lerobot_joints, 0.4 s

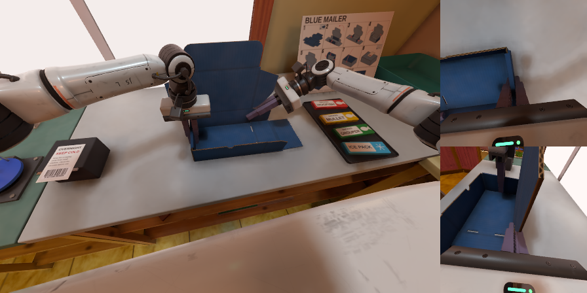R joints 68 58 -75 73 135 -69 -85, 533 -229 42, 9 81 -58, 100 -9 1, 2. L joints 90 9 -93 79 -90 87 -115, 480 -2 22, 1 0 -100, 10 100 0, 10. Torso joints 329. Base. Head -14 54. Camera 138 -17 429, 57 -14 -81, -23 -97 0
{"right_j1.pos": 68.2, "right_j2.pos": 57.9, "right_j3.pos": -75.3, "right_j4.pos": 73.1, "right_j5.pos": 135.0, "right_j6.pos": -69.4, "right_j7.pos": -84.8, "right_grip.pos": 2, "left_j1.pos": 90.2, "left_j2.pos": 9.3, "left_j3.pos": -93.0, "left_j4.pos": 79.5, "left_j5.pos": -89.8, "left_j6.pos": 87.1, "left_j7.pos": -115.3, "left_grip.pos": 7, "t1.pos": 328.6, "forward.pos": 0.0, "left.pos": 0.0, "turn_left.pos": 0.0, "pan.pos": -13.6, "tilt.pos": 53.9}

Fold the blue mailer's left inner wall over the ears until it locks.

{"right_j1.pos": 68.1, "right_j2.pos": 57.5, "right_j3.pos": -75.3, "right_j4.pos": 72.3, "right_j5.pos": 135.1, "right_j6.pos": -69.7, "right_j7.pos": -85.1, "right_grip.pos": 0, "left_j1.pos": 88.5, "left_j2.pos": 9.0, "left_j3.pos": -93.9, "left_j4.pos": 78.4, "left_j5.pos": -90.3, "left_j6.pos": 85.9, "left_j7.pos": -116.2, "left_grip.pos": 6, "t1.pos": 327.1, "forward.pos": 0.0, "left.pos": 0.0, "turn_left.pos": 0.0, "pan.pos": -13.7, "tilt.pos": 53.9}
